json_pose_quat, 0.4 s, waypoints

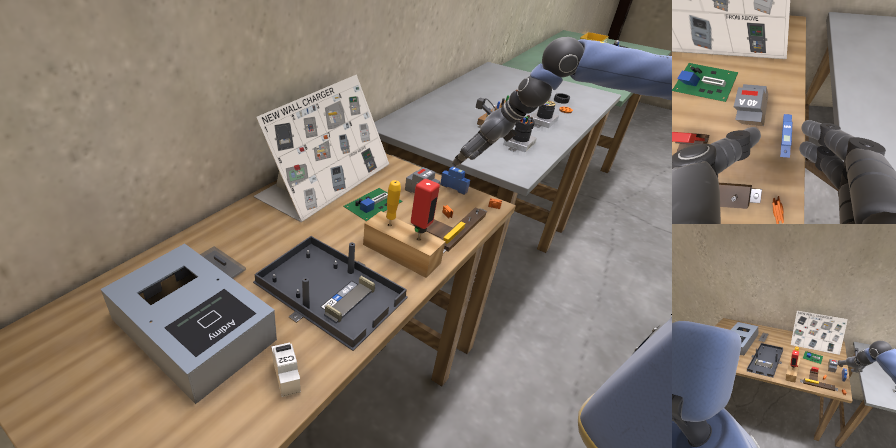R 881 -151 129, 47 23 -85, 43 -90 -1, 52, tips 0 -42 177, 15 32 178, -15 32 178. Base. Camera -64 713 790, 72 -35 -60, -42 -91 2
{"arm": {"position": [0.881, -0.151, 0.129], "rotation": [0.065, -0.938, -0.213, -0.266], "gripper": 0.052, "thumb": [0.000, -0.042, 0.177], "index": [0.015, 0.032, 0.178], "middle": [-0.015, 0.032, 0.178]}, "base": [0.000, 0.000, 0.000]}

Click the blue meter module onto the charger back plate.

{"arm": {"position": [0.886, -0.153, 0.118], "rotation": [0.061, -0.937, -0.214, -0.270], "gripper": 0.034, "thumb": [0.000, -0.032, 0.177], "index": [0.015, 0.029, 0.178], "middle": [-0.015, 0.029, 0.178]}}
